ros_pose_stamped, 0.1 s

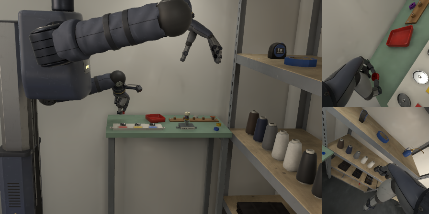R 508 15 379, 0 0 -100, 100 0 0, 96, tips 15 -12 123, 21 106 124, 4 106 125, -13 107 122, -28 104 102. L 219 481 45, -16 6 -99, -30 -95 -1, 10, tips 17 -28 106, 18 -63 108, 6 -43 69, -10 -41 61, -22 -40 55. Base. Camera 300 -1188 511, 6 97 -25, 100 -6 4
right_pose: {position: {x: 0.5083, y: 0.0147, z: 0.3792}, orientation: {x: 0.707, y: 0.707, z: 0.000, w: 0.000}}
right_gripper: {position: 0.0960}
right_thumb: {thumb_x: 0.0149, thumb_y: -0.0120, thumb_z: 0.1231}
right_index: {index_x: 0.0211, index_y: 0.1056, index_z: 0.1242}
right_middle: {middle_x: 0.0039, middle_y: 0.1063, middle_z: 0.1253}
right_ring: {ring_x: -0.0125, ring_y: 0.1067, ring_z: 0.1216}
right_little: {little_x: -0.0281, little_y: 0.1044, little_z: 0.1022}
left_pose: {position: {x: 0.2193, y: 0.4815, z: 0.0448}, orientation: {x: -0.985, y: 0.150, z: 0.081, w: 0.016}}
left_gripper: {position: 0.0102}
left_thumb: {thumb_x: 0.0173, thumb_y: -0.0281, thumb_z: 0.1061}
left_index: {index_x: 0.0176, index_y: -0.0635, index_z: 0.1083}
left_middle: {middle_x: 0.0064, middle_y: -0.0432, middle_z: 0.0688}
left_ring: {ring_x: -0.0099, ring_y: -0.0409, ring_z: 0.0612}
left_little: {little_x: -0.0216, little_y: -0.0401, little_z: 0.0553}
base: {forward: 0.0000, left: 0.0000, turn_left: 0.000}

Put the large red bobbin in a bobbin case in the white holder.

right_pose: {position: {x: 0.5085, y: 0.0139, z: 0.3792}, orientation: {x: 0.707, y: 0.707, z: 0.000, w: 0.000}}
left_pose: {position: {x: 0.2283, y: 0.4413, z: 0.0516}, orientation: {x: -0.985, y: 0.149, z: 0.083, w: 0.015}}
left_gripper: {position: 0.0077}
left_thumb: {thumb_x: 0.0172, thumb_y: -0.0293, thumb_z: 0.1054}
left_index: {index_x: 0.0176, index_y: -0.0604, index_z: 0.1071}
left_middle: {middle_x: 0.0064, middle_y: -0.0432, middle_z: 0.0693}
left_ring: {ring_x: -0.0100, ring_y: -0.0406, ring_z: 0.0617}
left_little: {little_x: -0.0213, little_y: -0.0396, little_z: 0.0554}
base: {forward: 0.0001, left: 0.0000, turn_left: 0.000}
